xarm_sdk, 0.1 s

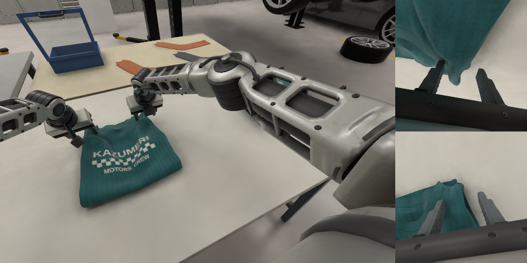R 684 -85 841, 45 8 -89, 7 -100 -5, 58. L 674 130 840, 44 -5 -90, 1 100 -6, 56. Base. Head -26 45. Camera 113 -36 1284, 64 -31 -71, -44 -90 0
right.set_servo_cartesian([683.6, -85.3, 841.5, -176.6, -27.1, 2.4])
right.set_gripper_position(445)
left.set_servo_cartesian([674.0, 130.0, 840.4, -176.5, 26.2, -178.8])
left.set_gripper_position(434)
base.move(0.0, 0.0, 0.0)
head.move(-25.9, 45.1)

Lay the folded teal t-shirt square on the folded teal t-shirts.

right.set_servo_cartesian([680.9, -86.1, 838.5, -176.8, -27.1, 2.5])
left.set_servo_cartesian([672.2, 130.8, 837.4, -176.8, 26.3, -179.0])
